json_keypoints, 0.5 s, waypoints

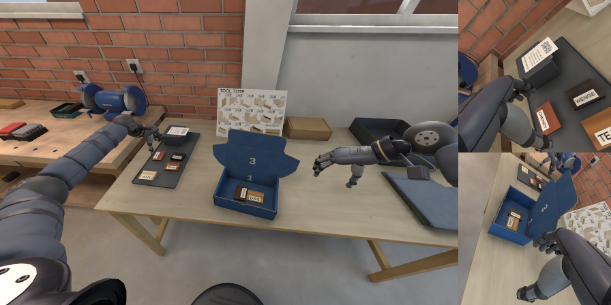R 497 -252 218, 0 0 -100, 33 95 0, 80, tips 15 -1 125, 21 94 126, 4 94 126, -13 95 122, -28 96 107. L 648 506 102, 0 1 -100, -99 -12 0, 85, tips 15 3 124, 21 -96 125, 4 -97 125, -13 -97 121, -28 -97 106. Base. Head 11 43. Camera 131 17 617, 72 14 -68, 20 -98 0
{"right": {"points": [496.8, -251.6, 337.6, 481.1, -299.2, 217.7, 513.7, -204.8, 217.5], "thumb": [15.1, -0.8, 124.6], "index": [20.8, 94.1, 125.8], "middle": [3.5, 93.9, 125.6], "ring": [-12.6, 95.0, 121.8], "little": [-27.6, 95.8, 106.7]}, "left": {"points": [647.9, 504.6, 222.2, 595.8, 499.8, 102.1, 699.9, 511.9, 102.2], "thumb": [15.3, 3.0, 124.4], "index": [21.5, -96.4, 125.4], "middle": [4.4, -97.1, 125.3], "ring": [-12.8, -96.7, 121.4], "little": [-27.8, -96.9, 106.2]}, "base": [0.0, 0.0, 0.000], "head": [0.200, 0.751]}

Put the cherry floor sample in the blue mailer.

{"right": {"points": [496.9, -251.9, 337.6, 481.2, -299.1, 217.7, 513.7, -205.2, 217.6], "thumb": [15.2, -0.7, 124.7], "index": [20.7, 94.3, 125.8], "middle": [3.6, 94.0, 125.6], "ring": [-12.6, 94.4, 122.1], "little": [-28.0, 95.3, 106.9]}, "left": {"points": [657.2, 528.8, 191.2, 605.4, 521.5, 71.3, 709.0, 535.5, 71.2], "thumb": [15.4, 2.9, 124.4], "index": [21.4, -96.3, 125.4], "middle": [4.4, -97.3, 125.3], "ring": [-12.8, -96.9, 121.4], "little": [-27.9, -96.8, 105.9]}, "base": [0.1, 0.0, 0.000]}
